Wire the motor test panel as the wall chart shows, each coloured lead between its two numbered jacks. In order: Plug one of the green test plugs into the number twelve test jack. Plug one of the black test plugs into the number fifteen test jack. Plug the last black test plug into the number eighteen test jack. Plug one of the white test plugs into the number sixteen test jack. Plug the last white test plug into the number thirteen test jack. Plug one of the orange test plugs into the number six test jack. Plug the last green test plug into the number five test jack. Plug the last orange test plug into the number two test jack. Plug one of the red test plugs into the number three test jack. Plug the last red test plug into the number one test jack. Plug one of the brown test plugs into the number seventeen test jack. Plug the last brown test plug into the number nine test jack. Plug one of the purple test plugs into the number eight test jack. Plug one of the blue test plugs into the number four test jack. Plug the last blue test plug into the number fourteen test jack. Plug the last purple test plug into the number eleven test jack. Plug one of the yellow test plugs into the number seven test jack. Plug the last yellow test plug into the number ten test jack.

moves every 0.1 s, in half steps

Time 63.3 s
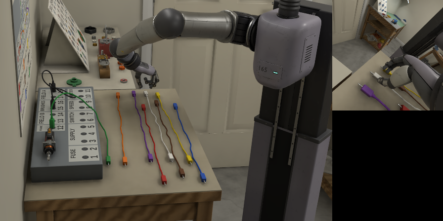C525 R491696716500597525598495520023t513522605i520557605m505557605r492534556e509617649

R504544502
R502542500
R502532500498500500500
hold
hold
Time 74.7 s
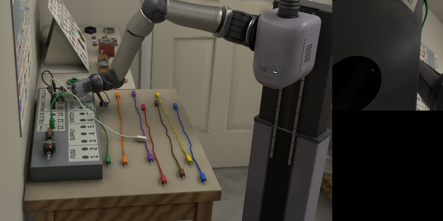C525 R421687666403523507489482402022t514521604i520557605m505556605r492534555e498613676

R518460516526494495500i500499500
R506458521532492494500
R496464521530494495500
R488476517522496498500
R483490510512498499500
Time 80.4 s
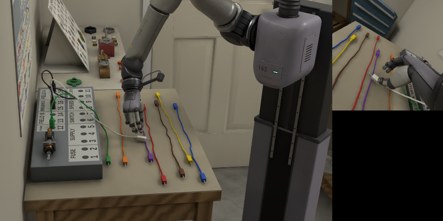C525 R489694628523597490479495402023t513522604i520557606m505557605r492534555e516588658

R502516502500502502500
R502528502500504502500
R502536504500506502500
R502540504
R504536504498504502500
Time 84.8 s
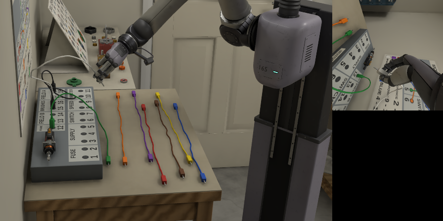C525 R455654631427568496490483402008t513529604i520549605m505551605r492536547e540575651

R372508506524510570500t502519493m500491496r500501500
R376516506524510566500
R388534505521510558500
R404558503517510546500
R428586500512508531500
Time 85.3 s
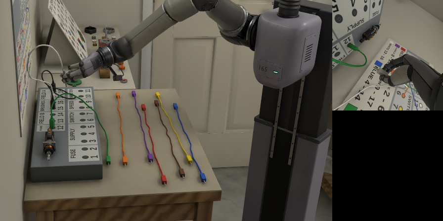C525 R431657632406533508489492401008t513529604i520549605m506551605r492536547e529595638

R449604498
R470608499503502508500
R484598500t502516494i499491497m499493497
R492574501t502513496i499493498m499494498
R498550500t501514495
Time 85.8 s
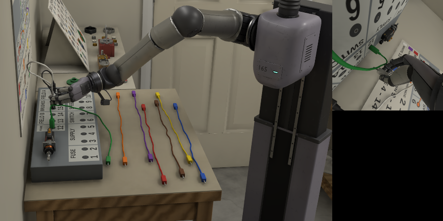C525 R424675632404525511487494401008t513529604i520549605m506551605r492536547e520612637

R502528498
Ri499492497
hold
hold
hold
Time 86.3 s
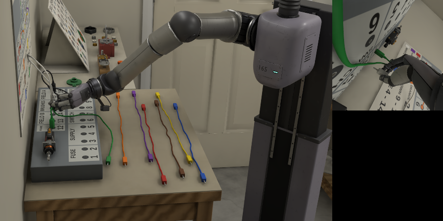C525 R424679632404525511487494401008t512529604i521549605m505551605r492536547e519615637

R502498500
hold
hold
R502496500
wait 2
R500506500496500502500
R500514500492500505500
R498526500489500505500
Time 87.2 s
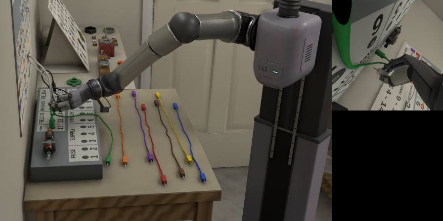C525 R423680631404525510487492401008t512529604i521549605m505551605r492536547e519616637

R496530502489500505500
R498528502491500505500
R500522500t502517494i498492497m500493497
R502516500t503519493i498491497m500492496
R502512500t503520492i497490496m500491496
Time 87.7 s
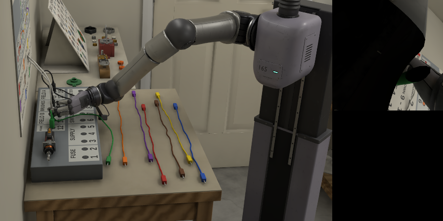C525 R423685632403523509488487402008t512529604i520549605m506551605r492536547e516621638

R504508500
R502504500m499491496
Rt502514495i499492497m499494497
hold
hold
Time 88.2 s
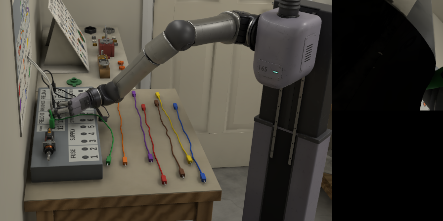C525 R423686632403523509488487402008t512529604i520549605m505551605r492536547e516622638

R502504500496500496500t503523491i498489496m499490496
R502510500491500493500t504531484i497484493m499486493
R500516502489500491500t505531484
R500520502491500491500t506533482i497483492m500484492
R500524504491500491500t507536479i497481491m500482490
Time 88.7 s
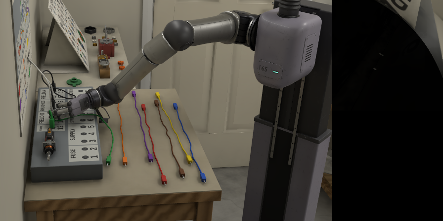C525 R422688632404527508487482402007t510530604i519548605m505551605r492536547e515623639

R500526504491500493500t508539476i496479490m500480489
R503528506493500493500t509540474i496478489m498479488
R501526506495500494500
R500512504500500498500t510540473i496477488
R500504502506502499500
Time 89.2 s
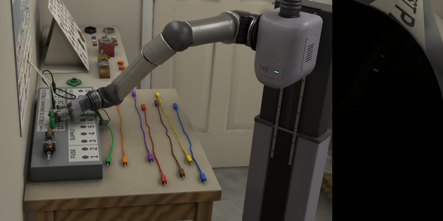C525 R423689632404529506487478403006t509531604i520548605m505551605r492536547e514624641

hold
R500502502
R500502502504500500500
hold
hold
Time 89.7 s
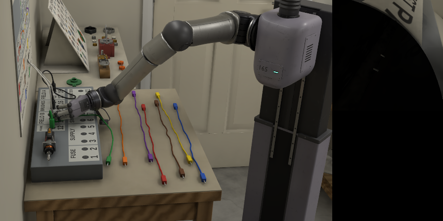C525 R423689632404529507487481403006t510531604i519548605m506551605r492536547e514624640

hold
R500500500500500500500
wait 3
Rt509539475i496478489
R500502502t506525488i498488495m499488494r500499503
R500504502t503503498i500502499m499500499r500499504
Rt502491501i500508500m500506500r500497506
Rt503490501i501509500m500506500r500498506
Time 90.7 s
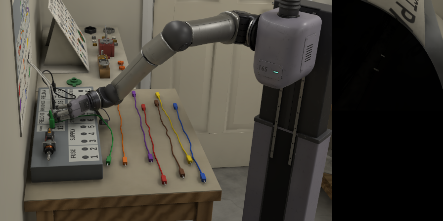C525 R423689632404529507487480403014t511527604i520553605m505554605r492534552e514624640

Rt503490501i500508500m500506500r500499504
Rt501495500i500506500r500500503
Rt500499500r500500501
R502498500500500500500
R504496500i500501500m500501501
R510492499i501500500
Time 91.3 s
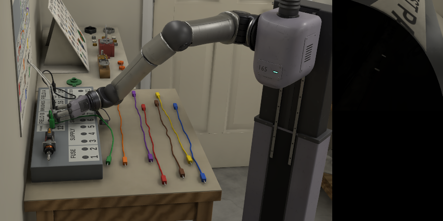C525 R423690633405529507486481403026t513521605i520560605m505558605r492534555e514624640

R520486498i500499500
R530474497
R542454493i500498500m501500500
R549434490498504498500i500498500
R555418486491510493500m500499500
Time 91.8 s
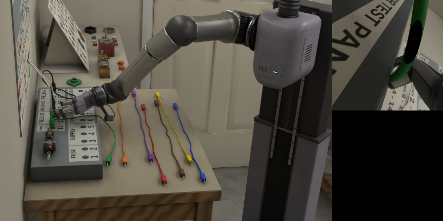C525 R428684632405530507486481403025t513521605i520558605m506559606r492534555e518617638

R558416477482518486500
R563422467471526479500
R566436458465534472500
R569448452458538466500
R571460448455540461500
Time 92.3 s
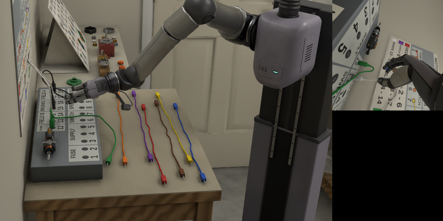C525 R439671626412544517467468411024t513521605i520557605m505558606r492534555e530599635

R572470444453540459500e556422516
R574478443453540457500e545428525
R576486443453540455500e532434533
R576490443453538455500e531446529
R576492443452536453500e525452529
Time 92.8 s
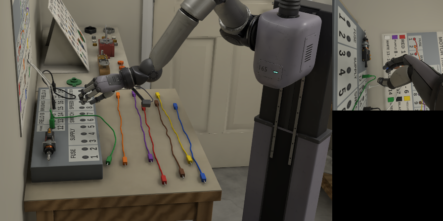C525 R453668616433572520436458436024t513521605i520557605m505558606r492534555e539586639

R574496443452534453500e519458530
R574500443452532451500e515466526
R571508448452532449500
R567520450452530449500
R563532455452528449500
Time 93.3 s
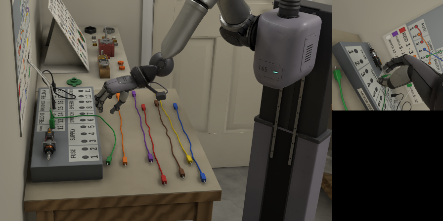C525 R466669606460591507414465462024t513521605i520557605m505558606r492534555e542580643

R560544457452526449500
R554554462454524451500
R547566467459522456500
R537576474466518466500
R526584483477512476500
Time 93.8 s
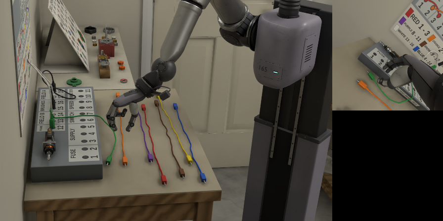C525 R478681597491598481402489486024t513521605i520557605m505558606r492534555e534582646

R517584490486506485500
R509570495
R506550497
R502528500
hold
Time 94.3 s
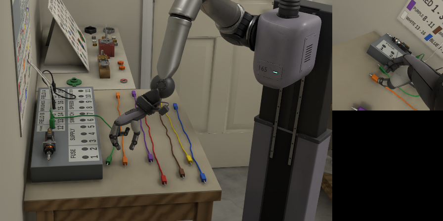C525 R480693596497597476401495490024t513521605i520557605m505558606r492534555e525590645

hold
hold
hold
R504510502
R504524502
R504538502500502500500
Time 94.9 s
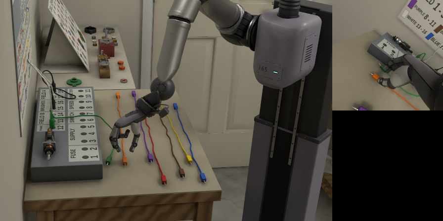C525 R480695596497597476401494489024t513521605i520557605m505558606r492534555e524592645

R504546500
R502542500
R502532500
R502520500
hold
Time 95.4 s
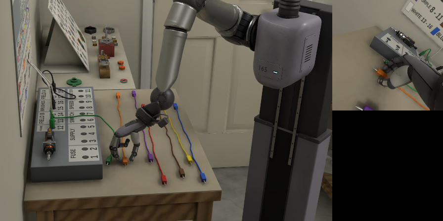C525 R480702596497597476401495490024t513521605i520557605m505558606r492534555e521597643

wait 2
Rt499501500m500499500
hold
Rt499505500i500496500m500495500
Rt500505500m500494500
R502498502t500505500i500495500
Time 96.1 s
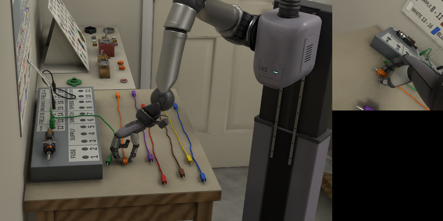C525 R480703596497597476401494490017t513525605i520554605m505554606r492534555e521598643

Rt500505500i500495500m500494500
Rt500505500i500495500m500494500
Rt500505500i500495500m500494500
Rt500502499i500499500m500498499
Rt501510496i499497498m500496497r500500499
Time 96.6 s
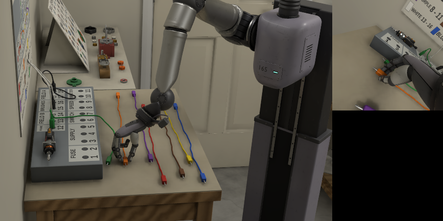C525 R480703596497597476401495490010t513527605i520550606m506550606r492534555e521597644

Rt502517493i498493497m499493495r500500497
Rt502521491i498491496m499490495
Rt502519493
R502498500r500500498
Rr500500498
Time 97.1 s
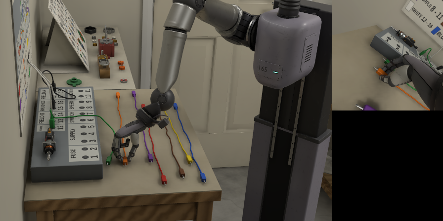C525 R480703596497597476401495490008t513529604i520550605m505549605r492534551e521597643

Rt501519493r500500498
hold
R502492500r500500498
R504480500
R506456501
R510432501r500501498
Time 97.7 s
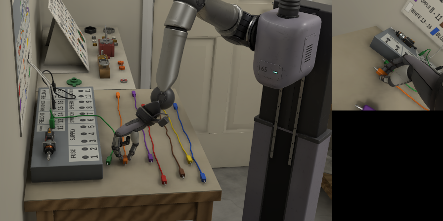C525 R480701596497597476401495490008t513529604i520550605m505549605r492534549e522596644

R510406503502496504500
R511392507505492508500
R505388511514484517500
R500394514521476528500r500501499
R494404519528468537500
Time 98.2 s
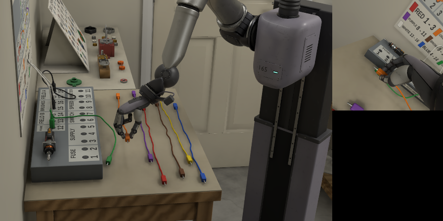C525 R481682598492598480402489483008t513529604i520550605m505549605r492535547e533582647

R490412521533464543500
R487416524535460544500
R487418524535460546500e550462518
R487418526537458546500e543464523
R487420526537458546500
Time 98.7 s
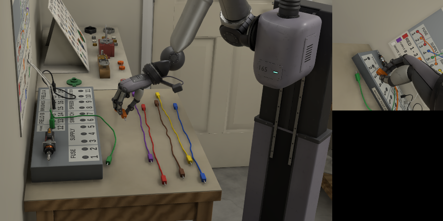C525 R478666602467594496416469455008t513529604i520550605m505549605r492536547e544574649

R483428530538458548500
R478438535538458548500
R473456543538458548500
R466470552535458546500
R459486561535458546500
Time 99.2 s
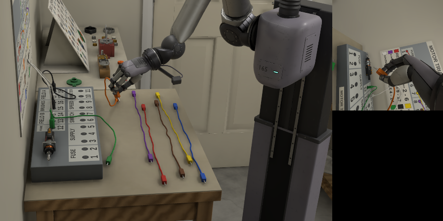C525 R472655610439579505444462427008t513529604i520550605m505549605r492536547e546570655

R455496565535458546500
R455502567537458546500
R455504569537458546500
R455504569537458546500
R454504570535458546500
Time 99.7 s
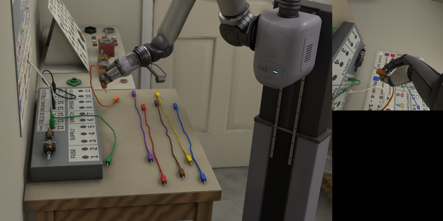C525 R462654622417556501478470407008t513529604i520550605m505549605r492536547e536571661

R452506570535458546500
R452510570535460544500e440530521
R455526561533464541500e435540513
R457548551528470533500
R461578533519478524500
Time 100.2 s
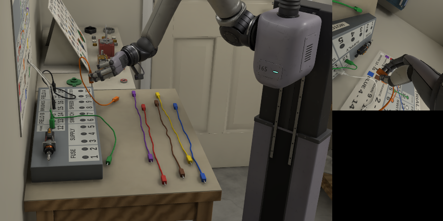C525 R452656634406532488508489401008t513529604i520550605m505549605r492536547e524577665

R466602518
R473610507505494508500
R482604502
R490580501
R498556500
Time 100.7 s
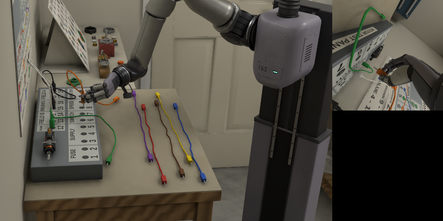C525 R447675636405527484515494401008t513529604i520550605m505549605r492536547e511593662

hold
R502514500
hold
hold
hold
R502506500502500502500
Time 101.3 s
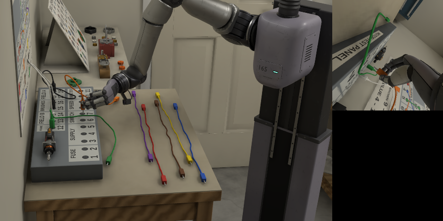C525 R446679636405527484515494401008t513529604i520550605m505549605r492536547e509597661

R502516500504500504500
R502526498507500505500
R502530498509500507500
R502526498
R502522500
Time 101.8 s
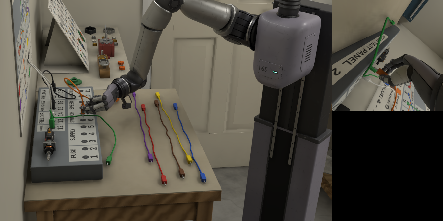C525 R446684636404525485515498401008t513529604i520550605m505549605r492536547e508601659

R502516500
R502512500
R502506500
Rt500519493m499491496r500501500
hold
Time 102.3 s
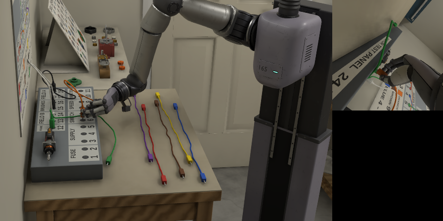C525 R446686636404524485515499401008t512529604i520550605m505550605r492536547e507603659

R502500500
hold
hold
R500504502489500495500t504529485i498486494m500486492r500500501
R500510504479500490500t506539475i497480490m500480488
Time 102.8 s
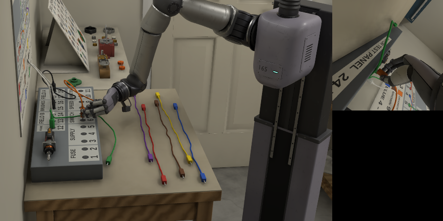C525 R446686636404524485515498401008t511530604i520550605m505550605r492536547e507603659

R500516504477500489500
R500522504481498490500t507539475i497479490m499479488
R500524504487498491500i497479490r500500499
R500526504489500491500
R499528506493500491500
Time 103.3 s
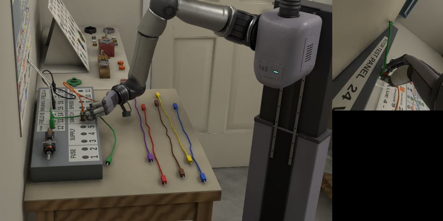C525 R446689636406528481515485402006t509531604i520549605m505550605r492536547e504607662

R499522506
R499514506502500496500t511538475m499477486
R500506504506500499500e500496504
R500504504508502501500
Rt510538475m499478487
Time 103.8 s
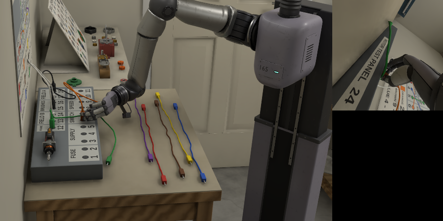C525 R446689636406528481515483403006t509531603i521548605m505551605r492536547e503608663

hold
hold
hold
R500504504t507531484i496485493m499483491
Rt502511496i498495498m500494497
R502500504t500499500i500501500m501500500
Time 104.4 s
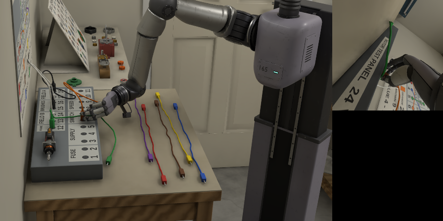C525 R446689636406528482515485402007t508531604i520549605m502551606r492536547e503607663

R504496504t501498500i501502500m503501500
R513490505t501497500i501502500m501502500
R523480505t501496500i500503500m500503500
R535460508t502487501i500512500m500511499r500499504
R545438505498500498500t502480501i499521499m500520498r500497505
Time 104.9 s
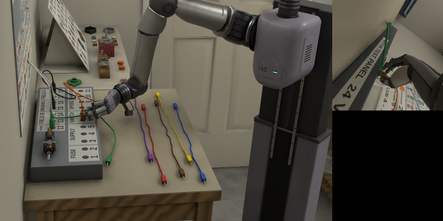C525 R449687637406529482514485402019t509525604i521555605m505558606r492536547e505604663

R546422499495506492500t502475501i499525500m500525499r500498506
R543416491490512485500t502476500i499521500m500522499r500499505
R538424480483522474500i499512500m500512500r500500504
R535436470476530464500t501491499i499506500
R532448460469536457500
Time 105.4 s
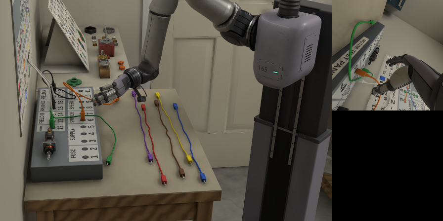C525 R456674636408538488503477403077t512495605i520584605m505585605r492534555e513588666

R531458454467538453500
R531468450466540449500
R532476448466542449500e531460521
R532482448466542449500e526470513
R532488448466542449500
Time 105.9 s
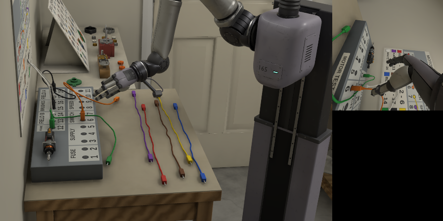C525 R462669627423564500468462413078t512494604i520585606m505585605r492534555e520579669

R532492446464542450500
R532494446464542450500
R532496448464542450500
R530498448466540449500
R529506452466540449500
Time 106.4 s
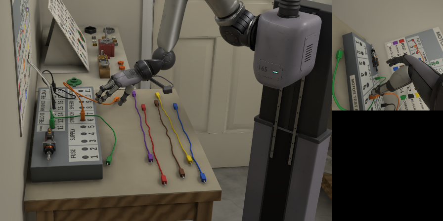C525 R468669618448586501434461436078t512494604i520585606m505585605r492534555e523576668

R525516457466542449500
R524528461466542449500
R520536466466542449500
R519542468464542450500
R517546472466540449500
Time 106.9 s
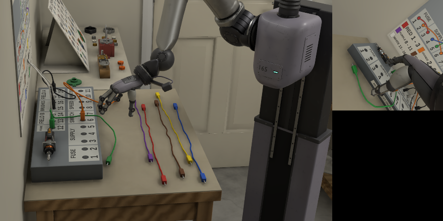C525 R473674610478597490409476465078t512494604i520585606m505585605r492534555e522578666

R515554476469536455500
R514564480474530463500
R510576485483522474500
R507582491488514483500
R506572495
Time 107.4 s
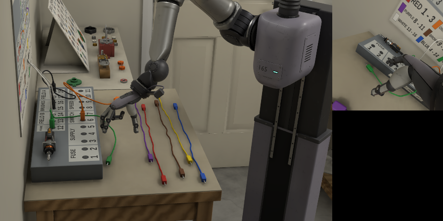C525 R476687606499597477401495486078t512494604i520585606m505585605r492534555e515587664

R504556500
R504532500
hold
hold
hold
